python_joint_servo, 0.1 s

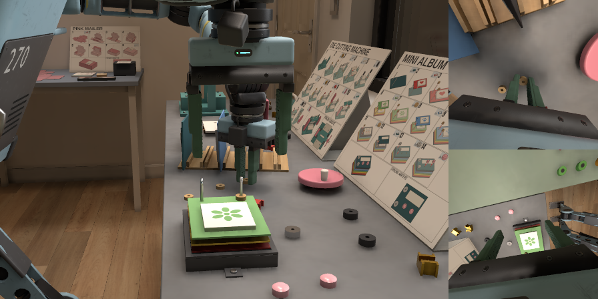R joints 127 64 -100 119 -86 88 -38, 435 -308 200, 1 -1 -100, -100 -4 -1, 87. L joints 116 19 -118 91 -91 62 -56, 496 88 22, 1 0 -100, 78 -63 0, 17. Torso joints 417. Base. Camera 374 -842 348, 8 96 -27, 100 -8 0
right.servo_j([2.220, 1.118, -1.751, 2.076, -1.501, 1.532, -0.660])
right.gripper.move(0.087)
left.servo_j([2.019, 0.336, -2.064, 1.595, -1.588, 1.076, -0.983])
left.gripper.move(0.017)
torso.move(0.417)
base.move(0.000, 0.000, 0.000)

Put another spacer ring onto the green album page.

right.servo_j([2.219, 1.121, -1.752, 2.075, -1.503, 1.532, -0.664])
left.servo_j([2.094, 0.354, -2.018, 1.655, -1.535, 1.145, -1.004])
left.gripper.move(0.000)
